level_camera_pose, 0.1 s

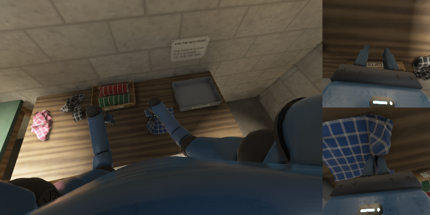R -70 863 376, -14 99 -3, -97 -14 -20, 14. L -353 811 326, -2 99 13, -100 -2 -2, 43. Base. Camera 928, 0 88 48, 100 0 0
R482716344486599497403486480014 L412703331498599513400498498043 B500500500

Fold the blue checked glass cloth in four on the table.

R482716344486599497403486480010
